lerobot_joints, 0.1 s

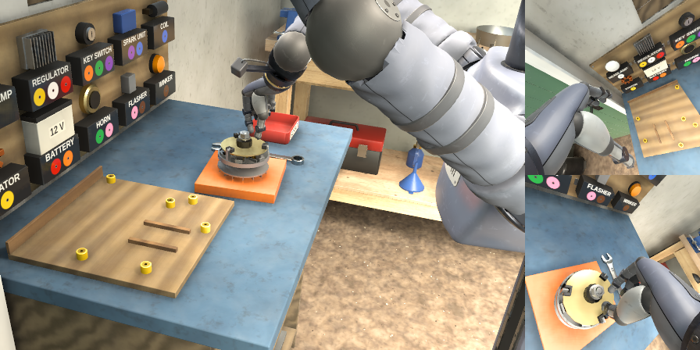R joints 122 32 -118 115 82 -93 130, 501 -180 117, 0 0 -100, 61 -79 0, 7, tips 15 31 124, 15 63 125, 7 44 74, -10 40 66, -22 39 60. L joints 125 20 -75 65 -100 104 -132, 579 119 443, 0 0 -100, -100 -9 0, 96, tips 15 12 123, 21 -106 124, 4 -106 125, -13 -107 122, -28 -104 102. Torso joints 603. Base. Camera 330 877 570, 12 -88 -46, -98 -17 6
{"right_j1.pos": 121.9, "right_j2.pos": 31.8, "right_j3.pos": -118.3, "right_j4.pos": 115.2, "right_j5.pos": 81.7, "right_j6.pos": -93.3, "right_j7.pos": 129.6, "right_grip.pos": 8, "right_thumb_x.pos": 15.0, "right_thumb_y.pos": 30.8, "right_thumb_z.pos": 123.9, "right_index_x.pos": 15.4, "right_index_y.pos": 62.7, "right_index_z.pos": 125.2, "right_middle_x.pos": 6.6, "right_middle_y.pos": 43.7, "right_middle_z.pos": 73.9, "right_ring_x.pos": -9.8, "right_ring_y.pos": 40.3, "right_ring_z.pos": 65.8, "right_little_x.pos": -21.6, "right_little_y.pos": 39.2, "right_little_z.pos": 59.9, "left_j1.pos": 125.2, "left_j2.pos": 20.4, "left_j3.pos": -75.5, "left_j4.pos": 65.4, "left_j5.pos": -99.5, "left_j6.pos": 104.1, "left_j7.pos": -132.4, "left_grip.pos": 100, "left_thumb_x.pos": 15.1, "left_thumb_y.pos": 12.0, "left_thumb_z.pos": 123.1, "left_index_x.pos": 21.1, "left_index_y.pos": -105.6, "left_index_z.pos": 124.2, "left_middle_x.pos": 4.0, "left_middle_y.pos": -106.2, "left_middle_z.pos": 125.3, "left_ring_x.pos": -12.6, "left_ring_y.pos": -106.9, "left_ring_z.pos": 121.5, "left_little_x.pos": -28.1, "left_little_y.pos": -104.4, "left_little_z.pos": 102.2, "t1.pos": 603.3, "forward.pos": 0.0, "left.pos": 0.0, "turn_left.pos": 0.0}

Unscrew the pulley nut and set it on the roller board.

{"right_j1.pos": 121.0, "right_j2.pos": 29.3, "right_j3.pos": -117.5, "right_j4.pos": 112.9, "right_j5.pos": 82.2, "right_j6.pos": -93.5, "right_j7.pos": 129.8, "right_grip.pos": 8, "right_thumb_x.pos": 15.0, "right_thumb_y.pos": 31.0, "right_thumb_z.pos": 124.5, "right_index_x.pos": 15.5, "right_index_y.pos": 62.5, "right_index_z.pos": 125.3, "right_middle_x.pos": 6.6, "right_middle_y.pos": 43.7, "right_middle_z.pos": 73.6, "right_ring_x.pos": -9.8, "right_ring_y.pos": 40.3, "right_ring_z.pos": 65.2, "right_little_x.pos": -21.4, "right_little_y.pos": 39.3, "right_little_z.pos": 59.5, "left_j1.pos": 125.1, "left_j2.pos": 20.5, "left_j3.pos": -75.5, "left_j4.pos": 65.4, "left_j5.pos": -99.5, "left_j6.pos": 104.0, "left_j7.pos": -132.4, "left_grip.pos": 100, "left_thumb_x.pos": 15.0, "left_thumb_y.pos": 12.0, "left_thumb_z.pos": 123.1, "left_index_x.pos": 21.1, "left_index_y.pos": -105.6, "left_index_z.pos": 124.2, "left_middle_x.pos": 4.0, "left_middle_y.pos": -106.2, "left_middle_z.pos": 125.3, "left_ring_x.pos": -12.6, "left_ring_y.pos": -106.9, "left_ring_z.pos": 121.5, "left_little_x.pos": -28.2, "left_little_y.pos": -104.4, "left_little_z.pos": 102.2, "t1.pos": 603.3, "forward.pos": -0.1, "left.pos": 0.0, "turn_left.pos": 0.0}
